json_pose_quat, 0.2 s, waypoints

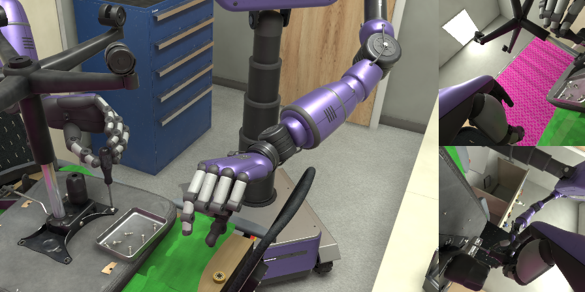R 531 -664 910, 96 21 -21, -20 98 7, 26, tips 26 55 218, 37 107 219, 7 108 219, -21 102 213, -48 106 191. L 812 -475 846, 55 -51 -66, -27 64 -72, 45, tips 27 -33 218, 27 -132 220, 11 -76 130, -17 -70 116, -37 -68 104. Camera 1647 -705 1605, -81 26 -52, 29 96 2
{"right": {"position": [0.531, -0.664, 0.910], "rotation": [0.623, -0.056, 0.775, 0.087], "gripper": 0.026, "thumb": [0.026, 0.055, 0.218], "index": [0.037, 0.107, 0.219], "middle": [0.007, 0.108, 0.219], "ring": [-0.021, 0.102, 0.213], "little": [-0.048, 0.106, 0.191]}, "left": {"position": [0.812, -0.475, 0.846], "rotation": [0.219, -0.240, 0.879, -0.350], "gripper": 0.045, "thumb": [0.027, -0.033, 0.218], "index": [0.027, -0.132, 0.220], "middle": [0.011, -0.076, 0.130], "ring": [-0.017, -0.070, 0.116], "little": [-0.037, -0.068, 0.104]}}

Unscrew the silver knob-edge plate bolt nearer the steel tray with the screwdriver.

{"right": {"position": [0.532, -0.664, 0.917], "rotation": [0.623, -0.036, 0.778, 0.070], "gripper": 0.011, "thumb": [0.029, 0.083, 0.209], "index": [0.036, 0.089, 0.213], "middle": [0.007, 0.098, 0.214]}, "left": {"index": [0.026, -0.131, 0.220], "middle": [0.011, -0.076, 0.129], "ring": [-0.018, -0.071, 0.115]}}
